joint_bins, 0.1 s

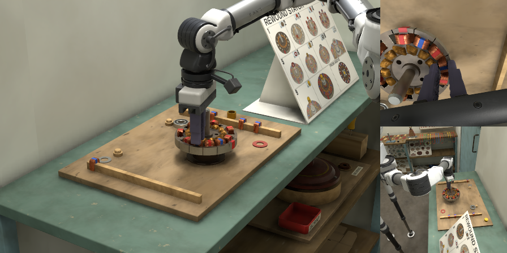R joints 54 108 -95 126 -78 76 57, 627 60 92, 0 0 -100, -21 98 0, 15. Torso joints 608. Base. Camera -21 1125 656, 49 -78 -40, -85 -53 0

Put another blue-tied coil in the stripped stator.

128 128 128 128 128 128 128 51 128 128 128 128
